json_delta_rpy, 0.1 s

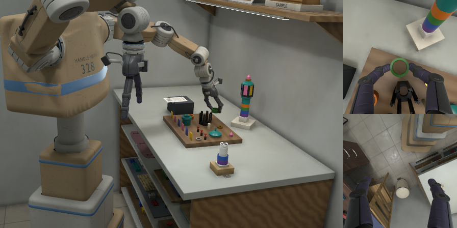R 313 -264 354, 0 0 -100, 0 100 0, 126, tips 0 -74 146, 0 74 147. L 498 601 83, 29 33 -90, 76 -65 1, 36, tips 0 26 146, 0 -27 146. Base. Camera 591 -1253 701, -16 93 -34, 98 18 5

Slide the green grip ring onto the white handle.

{"left": {"position": {"x": -0.1, "y": -13.7, "z": 9.1}, "rotation": {"roll": -0.1, "pitch": 0.4, "yaw": -1.0}, "grip": 0.17}}
